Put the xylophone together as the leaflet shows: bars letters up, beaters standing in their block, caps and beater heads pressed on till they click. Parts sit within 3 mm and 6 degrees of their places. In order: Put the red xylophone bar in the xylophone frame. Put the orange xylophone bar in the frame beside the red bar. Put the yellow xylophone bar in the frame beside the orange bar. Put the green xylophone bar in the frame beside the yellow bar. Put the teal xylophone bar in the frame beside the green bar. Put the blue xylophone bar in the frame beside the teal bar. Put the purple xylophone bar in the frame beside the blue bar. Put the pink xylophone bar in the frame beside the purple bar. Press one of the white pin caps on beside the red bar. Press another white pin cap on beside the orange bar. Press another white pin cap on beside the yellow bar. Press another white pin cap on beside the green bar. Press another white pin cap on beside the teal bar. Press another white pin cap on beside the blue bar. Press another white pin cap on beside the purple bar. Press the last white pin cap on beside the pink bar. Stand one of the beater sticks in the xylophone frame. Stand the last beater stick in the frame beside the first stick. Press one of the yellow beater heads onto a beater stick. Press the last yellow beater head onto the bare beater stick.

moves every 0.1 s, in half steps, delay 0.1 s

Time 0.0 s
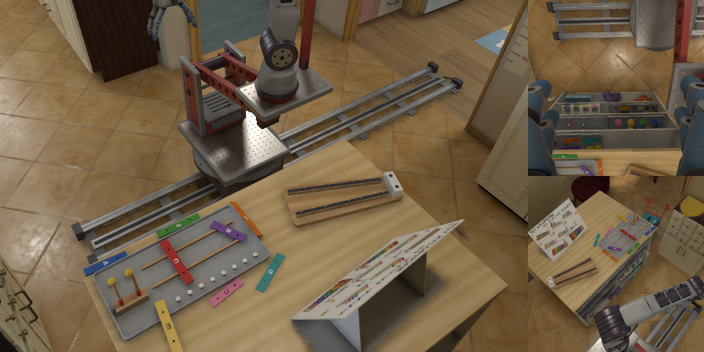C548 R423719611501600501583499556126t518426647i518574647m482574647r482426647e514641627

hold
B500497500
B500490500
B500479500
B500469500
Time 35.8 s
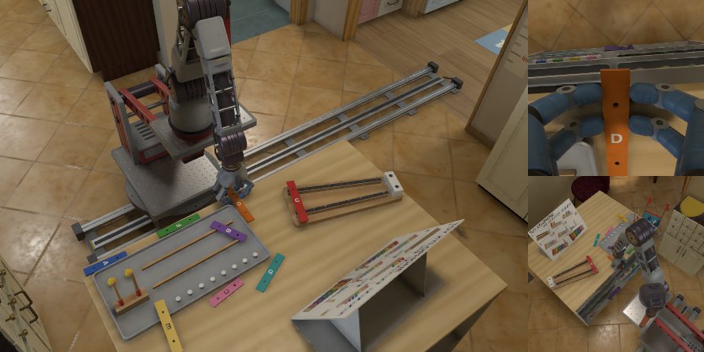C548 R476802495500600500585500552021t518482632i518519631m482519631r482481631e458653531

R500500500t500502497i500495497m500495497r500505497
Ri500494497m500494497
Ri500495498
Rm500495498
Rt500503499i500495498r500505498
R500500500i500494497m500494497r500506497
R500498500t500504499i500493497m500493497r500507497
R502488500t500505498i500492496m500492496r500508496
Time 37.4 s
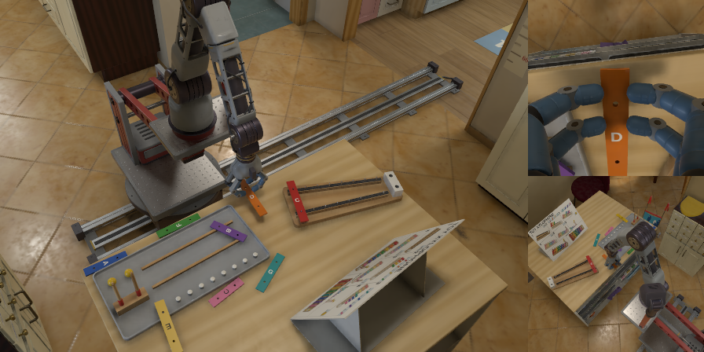C548 R491791495499600500589501546020t518482631i518518630m482518630r482482630e462650540

R585476502500516500500
R587478500500516500500
R587480500500516498500
R587482502500516498500
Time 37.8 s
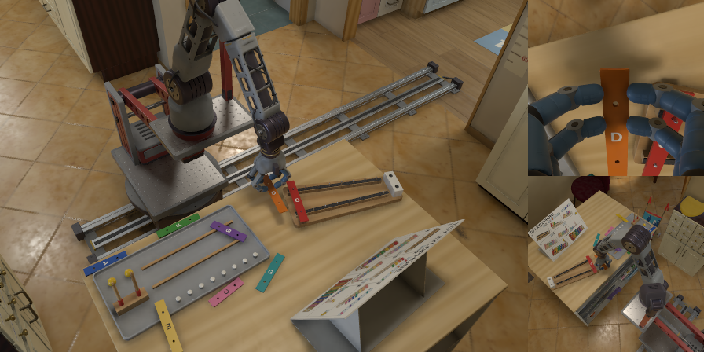C548 R511785495499600500594501534020t518482630i518518630m482518630r482482630e469652541

R587486502500514498500
R581496501500510498500
R573504500500508498500
R557512500
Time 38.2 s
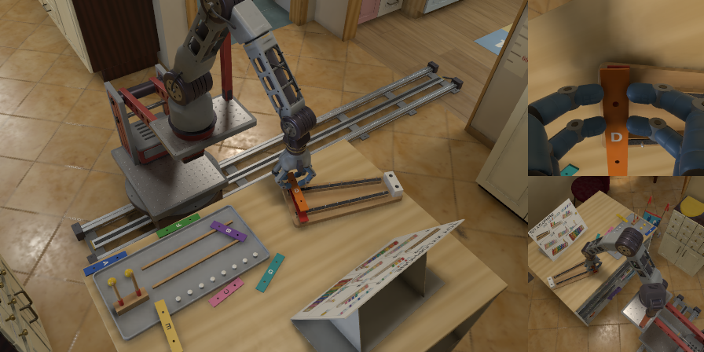C548 R529784496500600500597500525020t518482630i518518630m482518630r482482630e477656540

R538516501500502500500
R520512501
hold
hold
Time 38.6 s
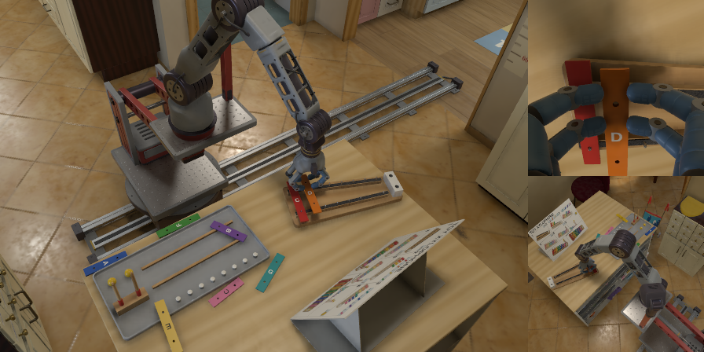C548 R534787496499600500597501524020t518482630i518518630m482518630r482482630e482658539

hold
R498504500
R498510498
R498516498
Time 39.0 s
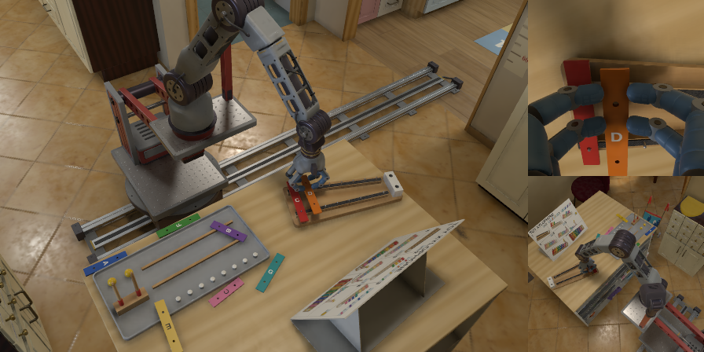C548 R534788496500600500597500524020t518482630i518518630m482518630r482482630e482659538

R500516500
R500516500
R500514500
R500512500
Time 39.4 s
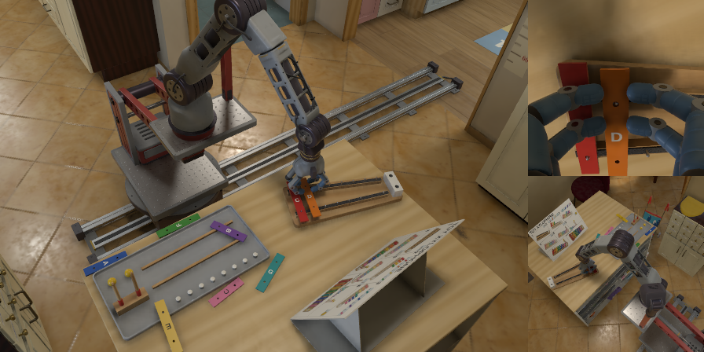C548 R534791495500600500597500524020t518482630i518518630m482518630r482482630e484660537

R500508502
R500504500
hold
hold
hold
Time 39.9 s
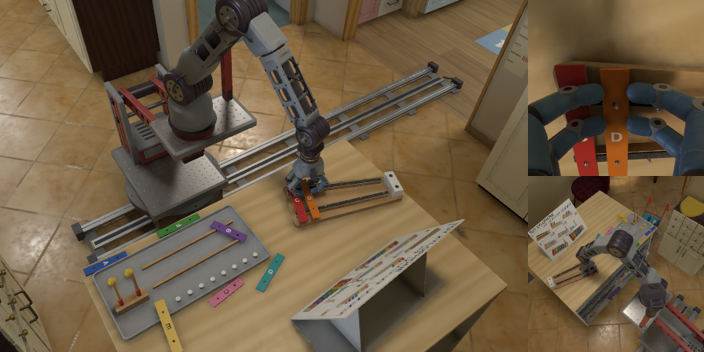C548 R534792495500600500597500524020t518482630i518518630m482518630r482482630e484661536

Rt500504498i500494497m500494497r500506497
Rt500501500i500499500m500499500r500501500
Rt500499500i500501500m500501500r500499500
hold
Rt500498500i500502500m500502500r500498500
Rt500498500i500502500m500502500r500498500
Rt500498500
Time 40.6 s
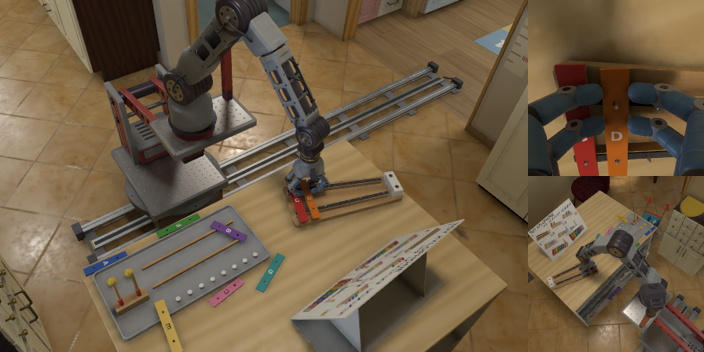C548 R534792495500600500597500524025t518480630i518520630m482520630r482480631e484660536

hold
R497486495500504500500
R487458488500508500500t500499500
R466450465502520500500
R441470433502536500500m500501500
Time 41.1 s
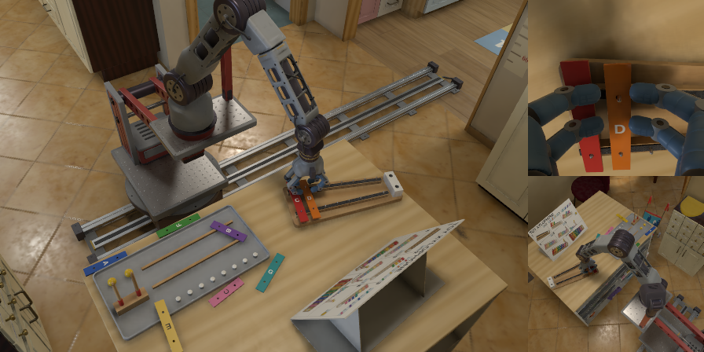C548 R532786493500600499598500520026t518479630i518520630m482520630r482480631e479658537

R421494410502552502500
R414500405504562503500i500501500
R414500405503570505500
R414500405501574504500
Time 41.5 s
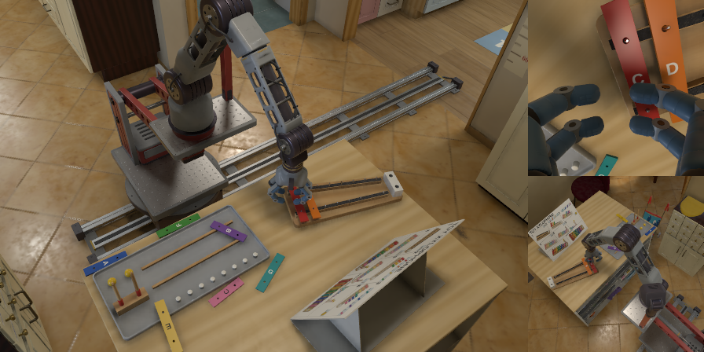C548 R515784475499600503598501479026t518479630i518521630m482521631r482480631e472659527

R414502405501580504500
R414500407501584506500
R416500408501586508500
R416500406501588508500
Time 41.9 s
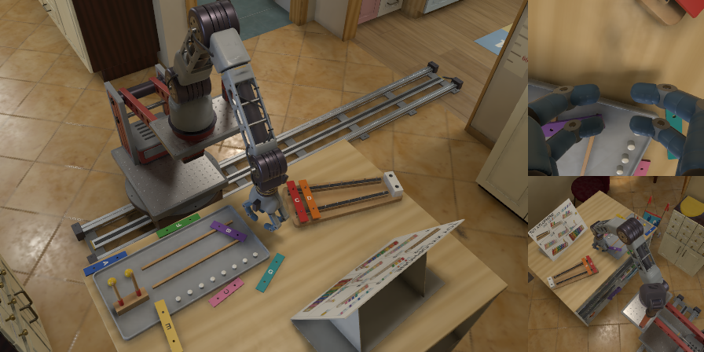C548 R497784454497600505568506427027t518479630i518521630m482521631r482480631e465664516

R416502406501590508500
R416500408501590508500
R416500408501590510500
R414500405499588510500
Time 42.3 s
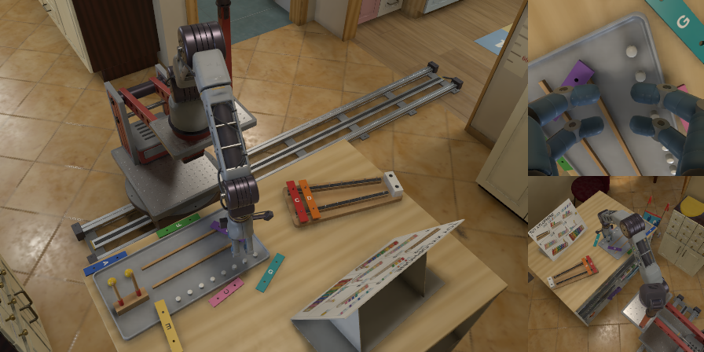C548 R476784432496599510497509400027t518479630i518521630m482521631r482480631e457672503

R414502405498584512500
R414500407498580512500
R416502408499576510500
R416500408499570510500
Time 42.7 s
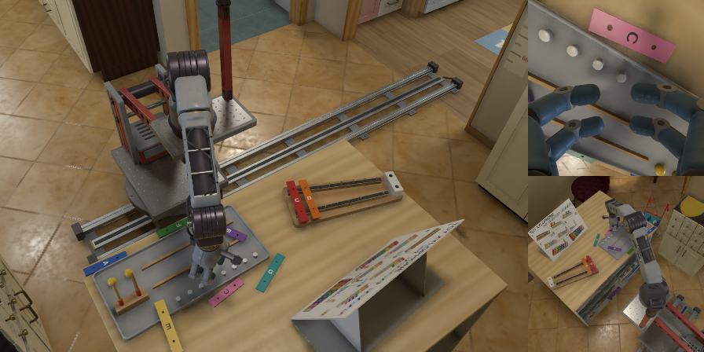C548 R457784411494599512440506420027t518479630i518521630m482521631r482480631e449685489

R418504408499562510500
R419504410499554510500
R428510421497540508500
R446518440497524504500
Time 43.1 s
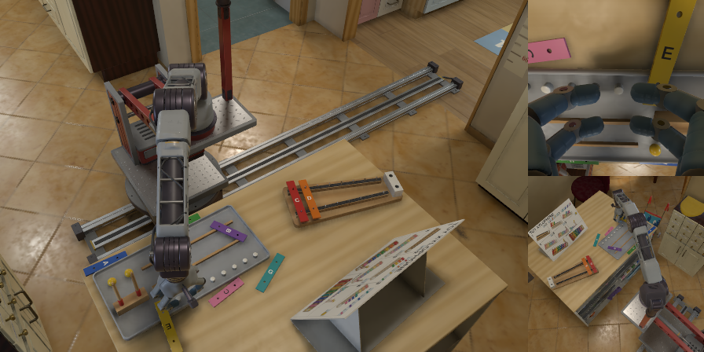C548 R440785392493599514413501451027t518479630i518521630m482521631r482480631e441707476

R469516463498512502500
R488510484500504502500
hold
hold
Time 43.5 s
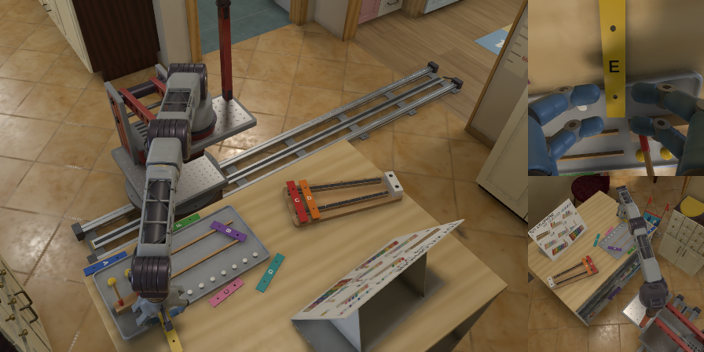C548 R436787387493599514410500456027t518479630i518521630m482521631r482480631e439718472

hold
hold
hold
R502500500
hold
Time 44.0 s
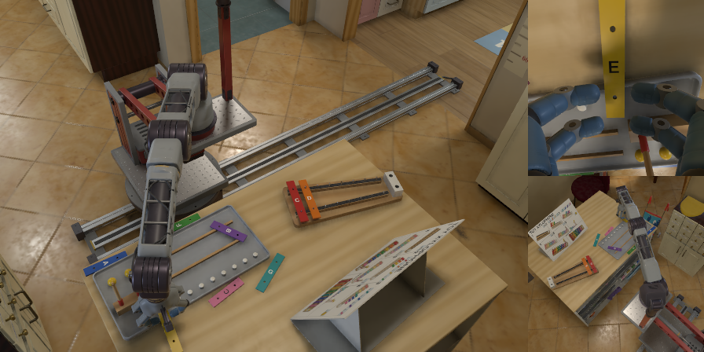C548 R436787387493599514410500456027t518479630i518521630m482521631r482480631e439717473

hold
hold
R500508502
R500518502
R500524502500500502500
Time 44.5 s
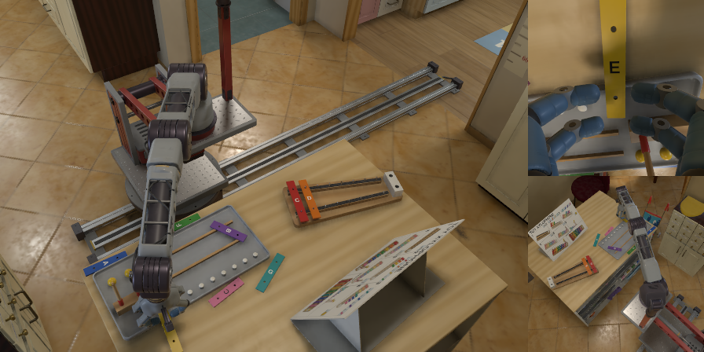C548 R436789388493599514410500456027t518479630i518521630m482521631r482480631e439717473

R499528504497500504500
R499526504
R497524504
R498522502
